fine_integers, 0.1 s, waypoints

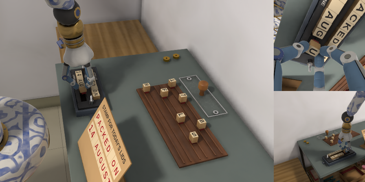R 359 240 870, 13 0 -99, 99 -2 13, 15, tips 0 -29 147, 7 5 147, -8 5 147. Base. Camera 270 -631 1499, 23 76 -61, 96 -27 3
35944,24031,87042,21700,21357,1492,1542,0,-2878,14685,725,482,14675,-845,467,14654,0,0,0

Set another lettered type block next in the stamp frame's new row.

35833,24280,86024,21153,21547,1483,95,0,-2305,14501,464,-51,14471,-683,155,14511,21,-27,5
